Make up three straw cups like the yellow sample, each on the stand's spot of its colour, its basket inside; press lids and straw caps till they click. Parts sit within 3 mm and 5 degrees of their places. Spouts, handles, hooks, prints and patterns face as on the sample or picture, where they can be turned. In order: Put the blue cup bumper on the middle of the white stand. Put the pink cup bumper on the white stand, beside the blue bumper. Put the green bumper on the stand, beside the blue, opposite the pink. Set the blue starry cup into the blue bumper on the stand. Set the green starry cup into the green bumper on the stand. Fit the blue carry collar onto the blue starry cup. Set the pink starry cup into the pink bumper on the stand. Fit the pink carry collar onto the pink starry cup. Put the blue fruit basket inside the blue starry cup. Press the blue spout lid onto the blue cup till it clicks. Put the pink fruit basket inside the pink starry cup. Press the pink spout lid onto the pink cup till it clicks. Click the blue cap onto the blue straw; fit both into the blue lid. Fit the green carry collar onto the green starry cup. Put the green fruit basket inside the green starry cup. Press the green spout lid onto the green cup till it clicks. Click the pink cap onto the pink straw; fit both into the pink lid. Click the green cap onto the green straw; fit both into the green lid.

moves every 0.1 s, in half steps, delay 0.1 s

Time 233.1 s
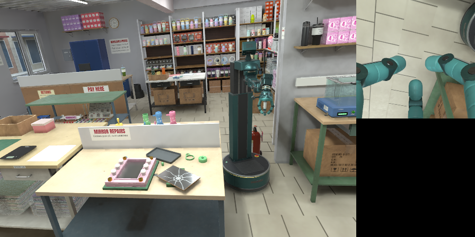C520 R640642621499600499543501590028t500477652i520511652m481511652e655614696

B556500490
B559499488
B560499487
B563499486
B565499488
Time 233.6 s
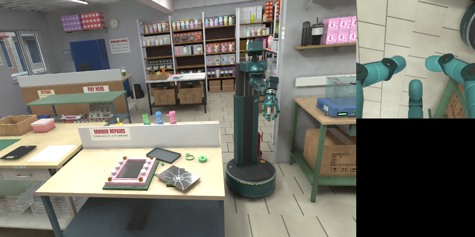C520 R638642593499600499547501588028t500477652i520511652m481511652e655614667

B567499486
B569499486
B571499485
B573499484
B574499484
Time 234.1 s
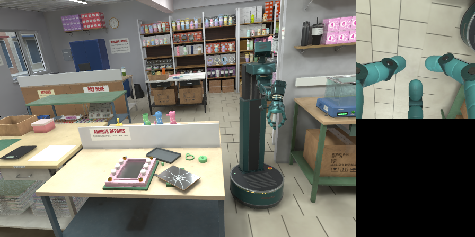C520 R633642559499600499551501586028t500477652i520511652m481511652e655614633

B574499484
B576499484
B577499484
B578499484
B578499483
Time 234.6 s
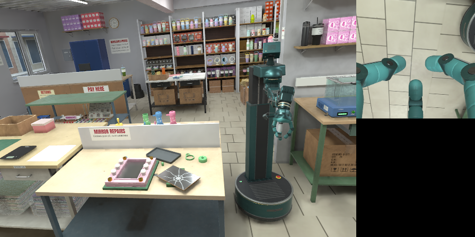C520 R626642522499600499556501583028t500477652i520511652m481511652e652614594

B579499483
B579498483
B579498483
B579499484
B580499485
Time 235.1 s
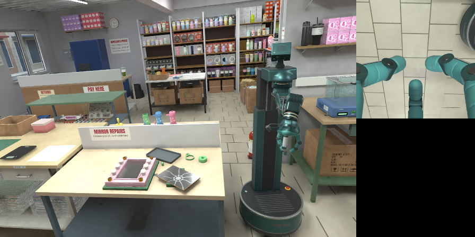C520 R616642484499600499561501579028t500477652i520511652m481511652e646614555

B580498483
B578498482
B577499485
B576499486
B576499484
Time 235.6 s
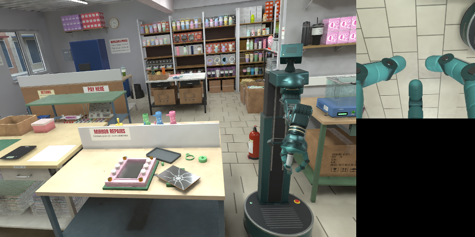C520 R604643446499600499566501575028t500477652i520511652m481511652e638614515

B574498483
B573499484
B571499486
B569499487
B568499485
